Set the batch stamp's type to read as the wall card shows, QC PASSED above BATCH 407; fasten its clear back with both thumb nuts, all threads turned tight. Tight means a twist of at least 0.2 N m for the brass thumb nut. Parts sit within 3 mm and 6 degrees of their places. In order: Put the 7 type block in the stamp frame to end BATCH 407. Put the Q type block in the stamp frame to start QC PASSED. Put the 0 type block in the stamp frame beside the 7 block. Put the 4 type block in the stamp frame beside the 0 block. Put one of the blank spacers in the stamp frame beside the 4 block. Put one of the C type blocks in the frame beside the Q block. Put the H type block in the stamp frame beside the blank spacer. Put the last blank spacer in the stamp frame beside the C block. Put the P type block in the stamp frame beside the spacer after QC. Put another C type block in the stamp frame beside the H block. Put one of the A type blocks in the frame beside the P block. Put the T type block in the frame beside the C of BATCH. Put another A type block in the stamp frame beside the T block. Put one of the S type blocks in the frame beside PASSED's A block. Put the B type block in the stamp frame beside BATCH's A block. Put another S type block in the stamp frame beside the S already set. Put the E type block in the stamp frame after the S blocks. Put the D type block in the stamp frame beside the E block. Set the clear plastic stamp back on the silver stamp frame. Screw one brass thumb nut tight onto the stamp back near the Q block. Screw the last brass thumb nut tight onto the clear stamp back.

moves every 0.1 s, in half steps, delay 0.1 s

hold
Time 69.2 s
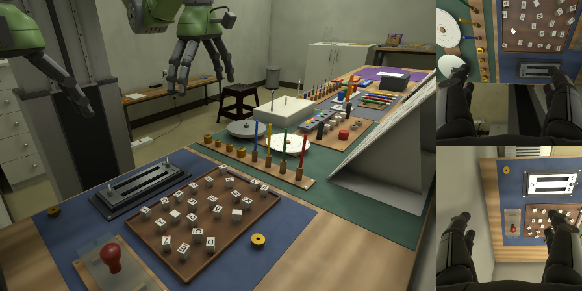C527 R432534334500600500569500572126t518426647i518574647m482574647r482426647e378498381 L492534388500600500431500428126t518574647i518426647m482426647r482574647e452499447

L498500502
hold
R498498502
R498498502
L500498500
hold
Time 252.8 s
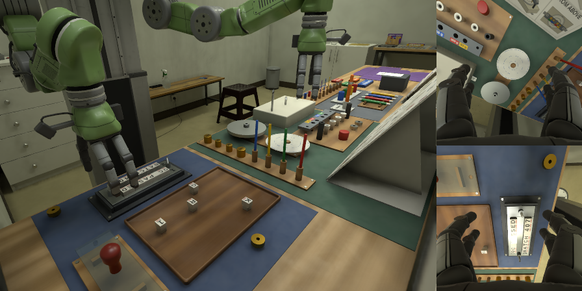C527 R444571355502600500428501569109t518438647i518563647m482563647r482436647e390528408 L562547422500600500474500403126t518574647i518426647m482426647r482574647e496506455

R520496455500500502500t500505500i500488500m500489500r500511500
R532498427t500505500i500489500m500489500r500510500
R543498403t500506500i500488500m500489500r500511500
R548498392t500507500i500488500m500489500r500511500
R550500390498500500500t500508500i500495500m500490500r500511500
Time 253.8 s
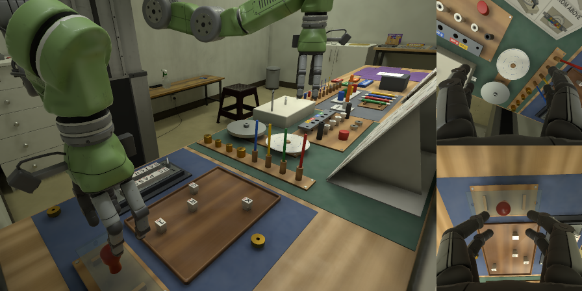C527 R461572318500600501428499569063t518459647i518538647m482538647r482462647e414523378 L562547421500600500474500403126t518574647i518426647m482426647r482574647e496506455

Rt500505500r500499500
R498500502t500504500r500497500
hold
hold
R500510502t500505500i500495500m500494500r500505500
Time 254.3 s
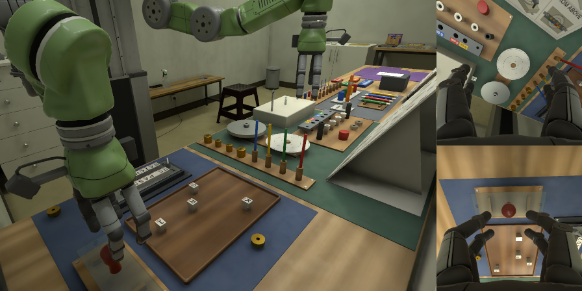C527 R461572316500600500428500569058t518463647i518536647m482536647r482463647e415523377 L562547422500600500474500403126t518574647i518426647m482426647r482574647e496506455

R500520502500500502500t500510500i500489500m500489500r500511500
R500534502t500512500i500488500m500488500r500512500
R500542502t500513500i500487500m500487500r500513500
R498542502t500513500i500487500m500487500r500513500
R498534500t500512500i500488500m500488500r500512500
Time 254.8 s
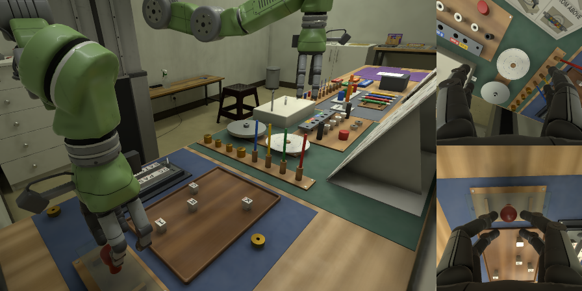C527 R462577317499600500428499569036t518474647i518526647m482526647r482474647e415524377 L562547422500600500474500403126t518574647i518426647m482426647r482574647e496506455

R498522502t500507497i500489496m500489496r500511496
R498512502t500516491i500475486m500477487r500523487
Rt500523486i500466478m500469479r500531480
Rt500523487i500468480
Rt500526486i500465480m500473483r500526484
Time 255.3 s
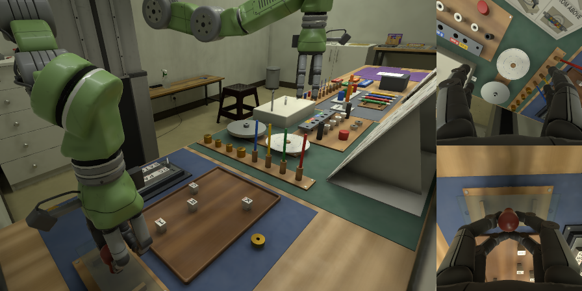C527 R462584317499600500428499569011t518486645i518513644m482505641r482494641e415526377 L562547422500600500474500403126t518574647i518426647m482426647r482574647e496506455

Rm500474484
Rr500526484
Rt500525487i500465479m500474483
hold
hold
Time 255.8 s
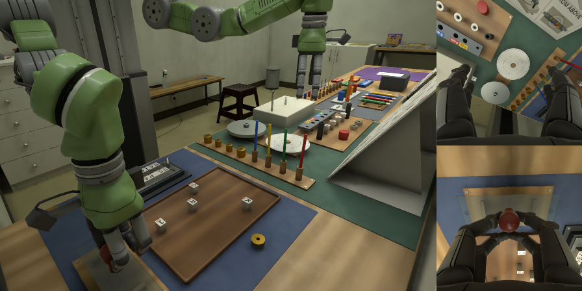C527 R462584317499600500428499569010t518487644i518513644m482505641r482495641e415526377 L562547422500600500474500403126t518574647i518426647m482426647r482574647e496506455

hold
hold
hold
R500496502
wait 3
R498484500
R498468500
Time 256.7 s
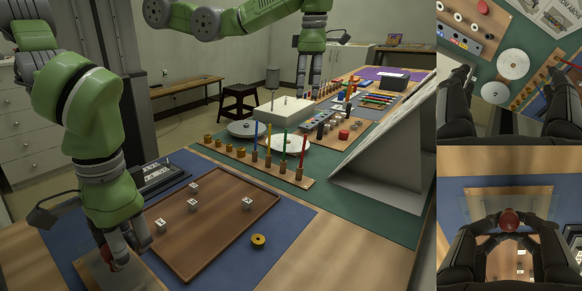C527 R462584317499600500428499569010t518487645i518513644m482505641r482495641e415526377 L562547422500600500474500403126t518574647i518426647m482426647r482574647e496506455

R498452502
R498448508500504500500
R497454524500518500500
R499468544500536500500
R496486574500560500500
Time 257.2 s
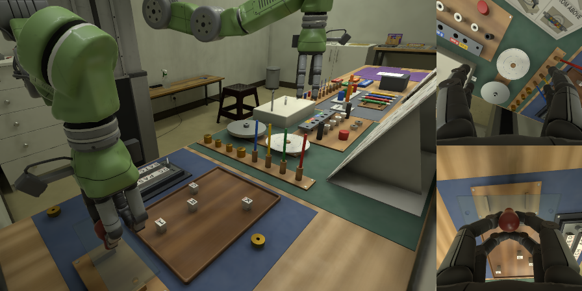C527 R462573320500600500434500575010t518487645i518513644m482505641r482495641e414524378 L562547422500600500474500403126t518574647i518426647m482426647r482574647e496506455

R493494600500580500500
R490500616500592500500
R488500620502598500500
R484500620502598500500
R482500619502598500500
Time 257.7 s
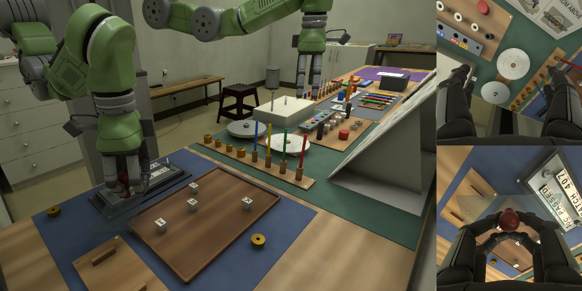C527 R460571346500600499503501600010t518487645i518513644m482505641r482495641e406530394 L562547422500600500474500403126t518574647i518426647m482426647r482574647e496506455

R480502613502594500500
R481502603502584500500e449508540
R485502576502562500500e459498527
R490504548502538500500e473498515
R495506522502518500500e490502506
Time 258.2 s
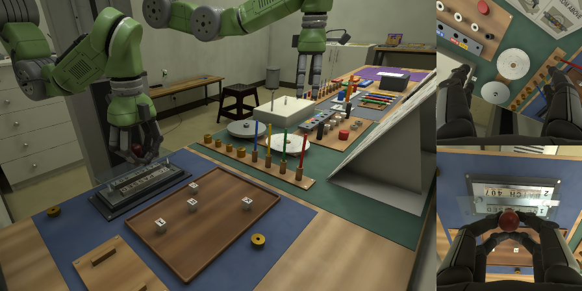C527 R456571370500600499566501575010t518487645i518513644m482505641r482495641e392533406 L562547422500600500474500403126t518574647i518426647m482426647r482574647e496506455

R498510508502506500500e496504502
R498508500
R498506500
hold
R498500502
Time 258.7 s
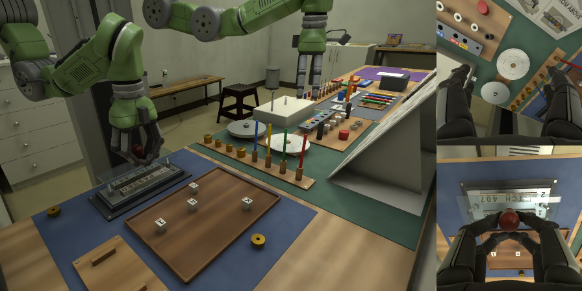C527 R456574372500600500570500572010t518487645i518513644m482505641r482495641e391533406 L562547422500600500474500403126t518574647i518426647m482426647r482574647e496506455

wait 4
R498500500
hold
hold
hold
R498502502
R496506502
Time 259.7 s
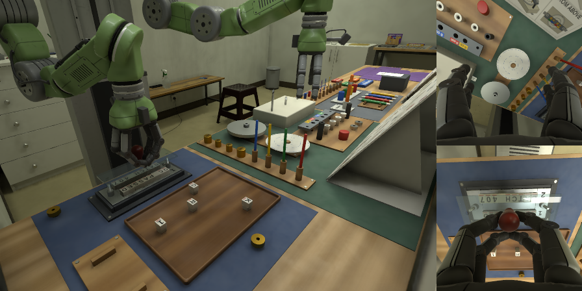C527 R456574372500600500570500572010t518487645i518513644m482505641r482495641e391533406 L562547422500600500474500403126t518574647i518426647m482426647r482574647e496506455

R496508500500498500500
R496508500
R498508502
R498508502
R498508500
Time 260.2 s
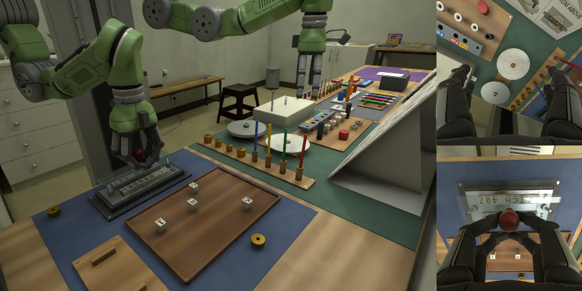C527 R455576372500600500569500572010t518487645i518513644m482505641r482495641e390534407 L562547422500600500474500403126t518574647i518426647m482426647r482574647e496506455

R498508500
R498510500
R498510500
R498510502
R498510502
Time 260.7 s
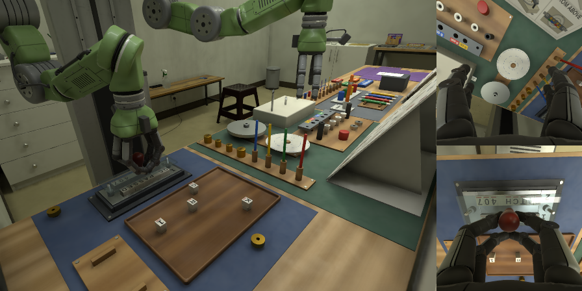C527 R455579372500600500569500572010t518487645i518513644m482505641r482495641e390535407 L562547422500600500474500403126t518574647i518426647m482426647r482574647e496506455

R498508502
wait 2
R498500500t500520490i500471485m500478487r500522488
Rt500508497i500488496m500491496r500509496
Rt500499500i500500501m500500501r500500499
Rt500499500i500501500m500501500r500499500
Rt500499499i500501499m500501499r500499499
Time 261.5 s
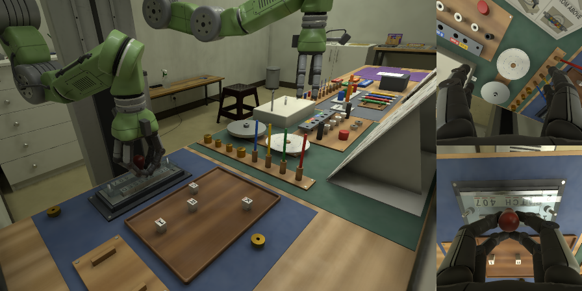C527 R455580372500600500569500572013t518486645i518514645m482506642r482494642e390535407 L562547422500600500474500403126t518574647i518426647m482426647r482574647e496506455

Rt500499499i500502499m500502499r500499499
Rt500495500i500505500m500506500r500494500
Rt500487501i500513501m500517503r500484503
Rt500489502i500511502m500518504r500483505
Rm500514503r500486503
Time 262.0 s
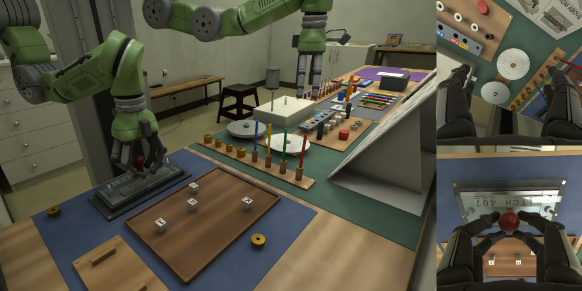C527 R455580372500600500569500572032t518476645i518524645m482517644r482483643e389535407 L562547422500600500474500403126t518574647i518426647m482426647r482574647e496506455

Rt500498501m500508502r500492502
hold
Rt500499500i500501500
hold
Rm500501500r500499500
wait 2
R498490502t500499500i500501500m500501500r500499500
R498482502m500501500
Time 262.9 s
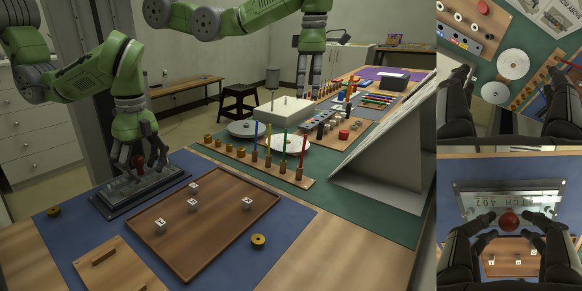C527 R455580372500600500569500572042t518471646i518529647m482529646r482471646e389535407 L562547422500600500474500403126t518574647i518426647m482426647r482574647e496506455

R498476500
R500476500
R508482496500492500500
R518492491500480500500
R543498475500458500500
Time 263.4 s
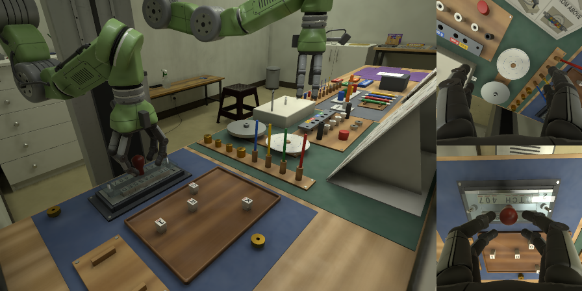C527 R456576372500600500568500574043t518470646i518529647m482529646r482471646e391534406 L562547422500600500474500403126t518574647i518426647m482426647r482574647e496506455

R569500462500434500500
R590498451500412500500
R600498447500398500500
R602498443500392498500
R600498443500392498500
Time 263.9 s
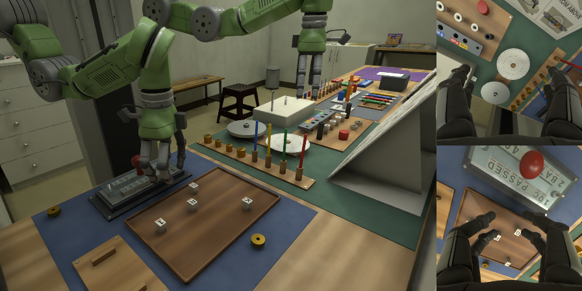C527 R474576362499600500513500599043t518470646i518529647m482529646r482471646e409531397 L562547422500600500474500403126t518574647i518426647m482426647r482574647e496506455

R596496443500392498500
R594496441500392498500
R590498439500392498500
R586498437500392496500
R582502437500398496500
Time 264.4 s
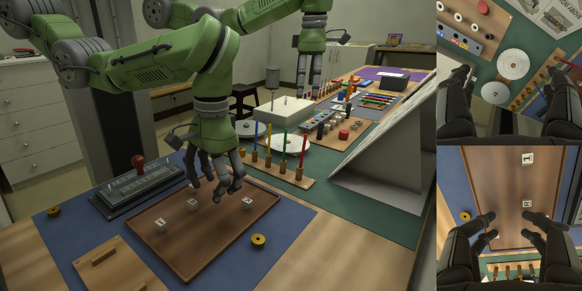C527 R497576348498600501433498574043t518470646i518530647m482530646r482471646e433520383 L562547422500600500474500403126t518574647i518426647m482426647r482574647e496506455

R574506442498408496500
R554516454498428496500
R533526471498452498500
R514532486498476498500
R504532496
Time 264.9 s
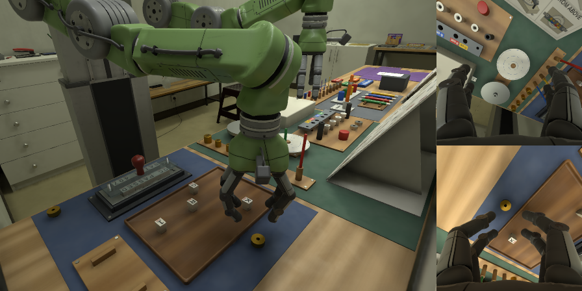C527 R515578334499600501400499505043t518470646i518530647m482530646r482471646e451504372 L562547422500600500474500403126t518574647i518426647m482426647r482574647e496506455

R496528500
R496518500
R496508500
hold
R498498502
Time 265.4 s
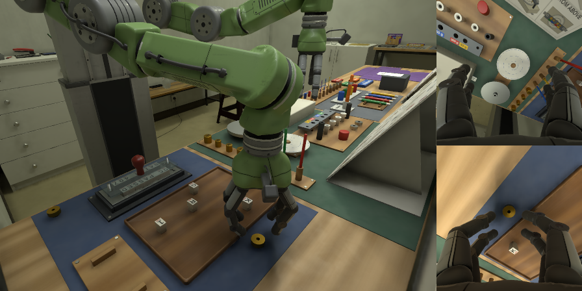C527 R517585333499600500400499499043t518470646i518530647m482530646r482471646e452503371 L562547422500600500474500403126t518574647i518426647m482426647r482574647e496506455

hold
R496500502t500502500i500497500m500497500r500502500
R496508502t500508500i500492500m500492500r500508500
R496518502502500498500t500512500i500488500m500488500r500512500
R496524502t500512500i500488500m500488500r500512500
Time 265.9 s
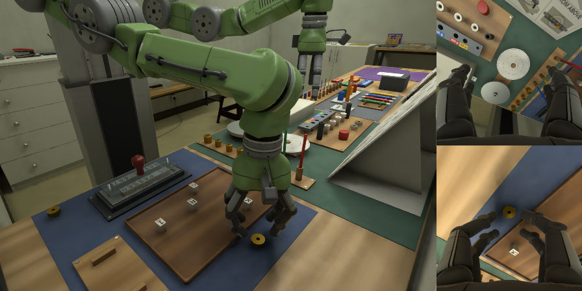C527 R517587333500600500400500499033t518475646i518525647m482525647r482475646e452503371 L562547422500600500474500403126t518574647i518426647m482426647r482574647e496506455

R496522502500500500500t500504499i500494498m500494498r500506498
R496512502t500513495i500480492m500481493r500519493
R494512502500498500500t500509497i500487495m500486496r500513495
R496508502500496500500t500504499i500495499m500496500r500503500
Rt500503500i500493499m500502502r500498502
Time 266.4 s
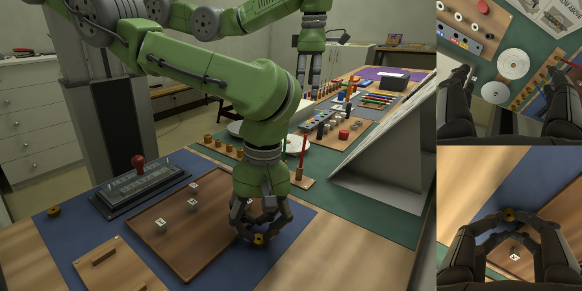C527 R517589333500600500400500498013t518486645i518515645m482507642r482493642e454500369 L562547422500600500474500403126t518574647i518426647m482426647r482574647e496506455

Rt500503499i500491498m500500501r500499501
Ri500492498m500500501r500499500
Rt500503499
hold
R492506502
R492494502m500500499
R492480502
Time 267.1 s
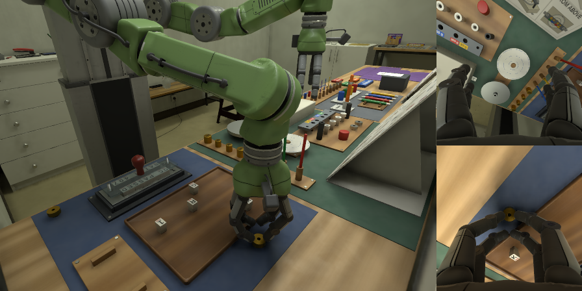C527 R517589333500600500400500497013t518486645i518516645m482508644r482491644e455500370 L562547422500600500474500403126t518574647i518426647m482426647r482574647e496506455

R494458502t500503499i500492498m500499499r500502500
R494438504500498498500t500504499i500493498m500497499r500503499
R483434515500490500500t500505499i500492498m500496499r500504499
R469444531500478500500t500506498i500491497m500496499r500504499
R448464552502460500500t500507497i500489496m500495498r500505498
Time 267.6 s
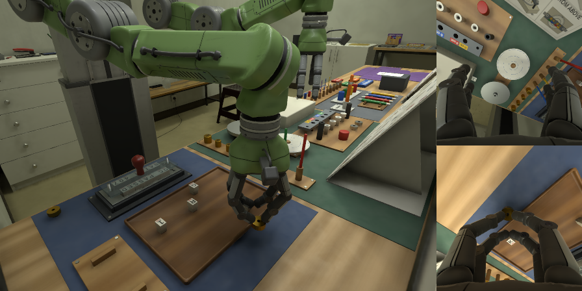C527 R515577335500600500400500492009t518487646i518512645m482506643r482493643e449506373 L562547422500600500474500403126t518574647i518426647m482426647r482574647e496506455

R426484570502444502500t500506498i500492497m500498499r500503499
R411496583500432502500t500503499i500495498m500501500r500499500
R407500591500426502500t500502499i500497499m500503501r500497501
R405502593502422502500t500501500i500499500m500504502r500496502
R405502591502422502500t500499500i500501500m500505502r500495502
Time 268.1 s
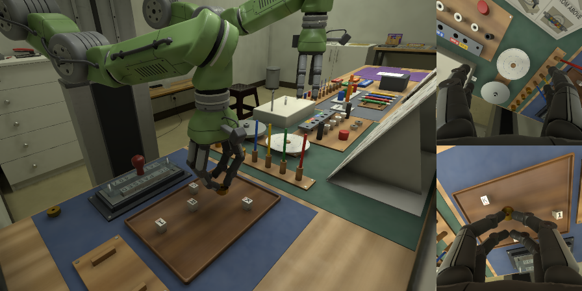C527 R496574354501600499418501442009t518487646i518512645m482508644r482491644e429518387 L562547422500600500474500403126t518574647i518426647m482426647r482574647e496506455

R407502589502422502500
R409502589500422502500t500498501i500503501m500505502r500496502
R411502587500422502500i500503501r500497501
R428502570500436502500
R461502537502466502500
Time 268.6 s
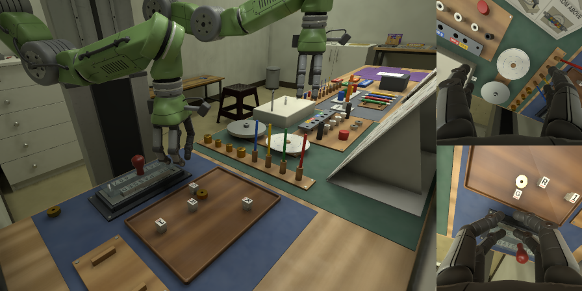C527 R474574376501600499473500404013t518485647i518514646m482514647r482486646e403522401 L562547422500600500474500403126t518574647i518426647m482426647r482574647e496506455

R488502512
hold
hold
hold
hold
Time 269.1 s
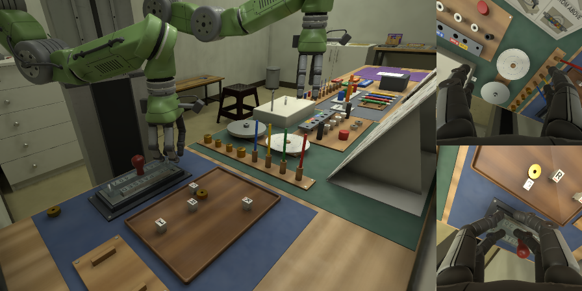C527 R471574379500600500481500402014t518485647i518515646m482515647r482485646e398522403 L562547422500600500474500403126t518574647i518426647m482426647r482574647e496506455

R498498502500506500500t500497500i500504500m500504500r500496500
R502498500500516500500t500491500i500510500m500510500r500490500
R508500498500540500500t500486500i500514500m500514500r500486500
R514500496500568500500
R522500495500592498500i500507500
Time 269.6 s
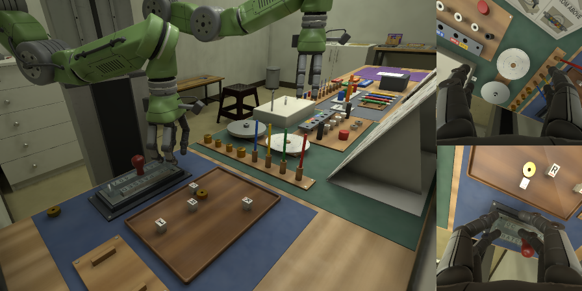C527 R472574379500600500462500407036t518473647i518525646m482526647r482474646e399523403 L562547422500600500474500403126t518574647i518426647m482426647r482574647e496506455

R526500491500606498500
R528500489500612500500
R532500487500614500500
R535500483500614500500
R535500479500614500500
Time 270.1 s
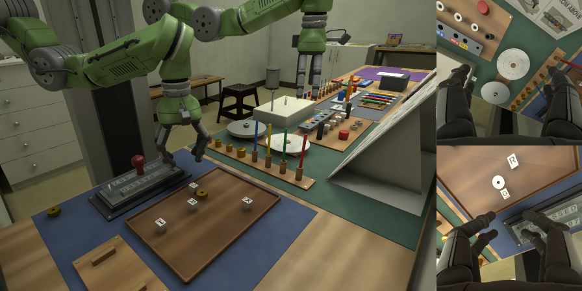C527 R480575376500600500403500477044t518470647i518530646m482530647r482470646e407526401 L562547422500600500474500403126t518574647i518426647m482426647r482574647e496506455

R535500475500614500500
R533500473498614498500
R531500471498614498500
R529500469500614498500
R525502467500610500500
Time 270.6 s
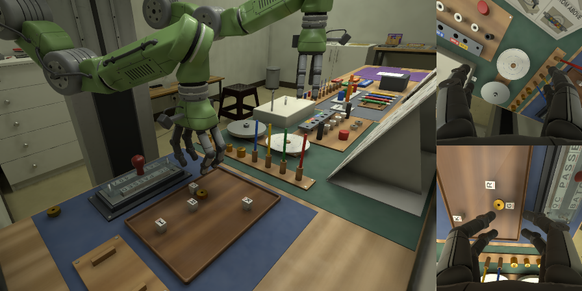C527 R489575369500600500429500570044t518470647i518530646m482530647r482470646e417527396 L562547422500600500474500403126t518574647i518426647m482426647r482574647e496506455

R521506467500602500500
R515514472500578498500
R509522480500554498500
R502528492500528498500
R500528498500512500500
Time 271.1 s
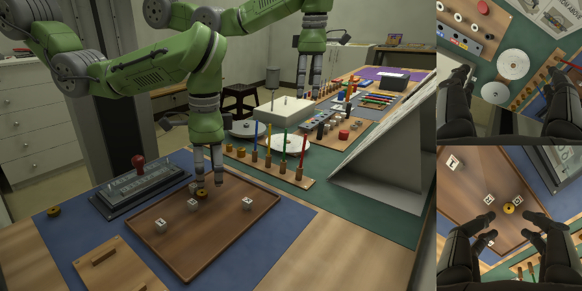C527 R494579362500600500492500600044t518470647i518530646m482530647r482470646e424528392 L562547422500600500474500403126t518574647i518426647m482426647r482574647e496506455

R498524500
R498516500
R498508500
hold
hold
